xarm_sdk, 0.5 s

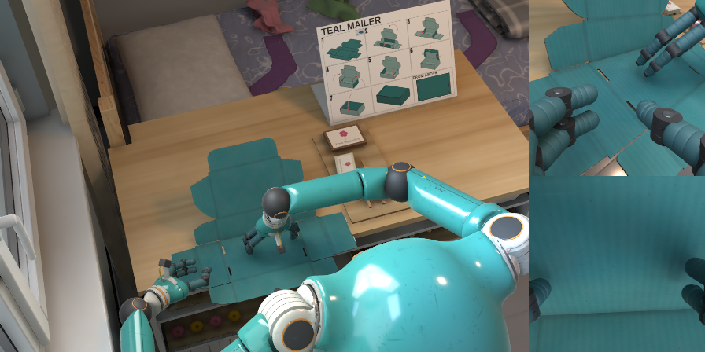R 433 166 828, 23 2 -97, -1 100 2, 103, tips 0 -61 145, 12 60 147, -12 59 147. L 374 370 876, 58 -70 -41, -66 -70 27, 29, tips 0 24 145, 12 -23 147, -12 -21 147. Base. Camera -610 433 2374, 63 -15 -76, -28 -96 -3
right.set_servo_cartesian([433.4, 165.7, 828.4, 178.9, 13.4, -179.7])
right.set_gripper_position(695)
right.move_thumb(0.0, -60.6, 145.3)
right.move_index(11.5, 59.7, 146.9)
right.move_middle(-11.5, 59.5, 146.9)
left.set_servo_cartesian([374.2, 369.7, 876.1, 147.2, -60.7, -13.8])
left.set_gripper_position(192)
left.move_thumb(0.0, 23.6, 145.3)
left.move_index(11.5, -22.7, 146.7)
left.move_middle(-11.5, -21.4, 147.0)
base.move(0.0, 0.0, 0.0)

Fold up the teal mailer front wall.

right.set_servo_cartesian([432.7, 164.0, 808.7, 179.3, 8.1, -179.6])
right.move_thumb(0.0, -60.8, 145.2)
right.move_index(11.5, 59.5, 147.5)
right.move_middle(-11.5, 59.3, 146.8)
left.set_servo_cartesian([280.7, 299.7, 819.7, 165.2, -80.4, -33.0])
left.set_gripper_position(79)
left.move_thumb(0.0, 15.5, 145.2)
left.move_index(11.5, -13.7, 146.7)
left.move_middle(-11.5, -10.5, 147.0)
